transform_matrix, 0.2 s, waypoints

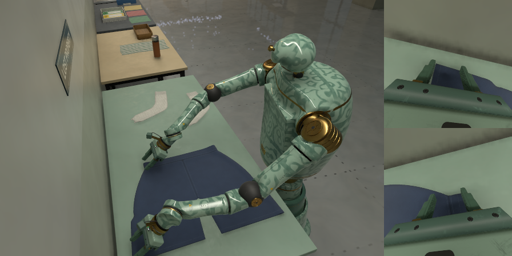R 721 -37 865, 71 17 -69, 24 -97 0, 60. L 738 388 866, 72 18 -67, 23 -97 -1, 60. Base. Camera 539 870 1791, -5 -78 -63, -100 8 -3
right matrix: 0.666 0.238 0.707 0.721 0.162 -0.971 0.174 -0.037 0.728 -0.001 -0.685 0.865; gripper: 0.060
left matrix: 0.657 0.235 0.716 0.738 0.155 -0.972 0.177 0.388 0.738 -0.005 -0.675 0.866; gripper: 0.060
base: 0.000 0.000 0.000

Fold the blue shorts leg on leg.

right matrix: 0.665 0.239 0.707 0.719 0.166 -0.971 0.171 -0.036 0.728 0.003 -0.686 0.855
left matrix: 0.660 0.233 0.714 0.741 0.158 -0.972 0.172 0.385 0.735 -0.001 -0.678 0.854
base: -0.001 0.000 0.000
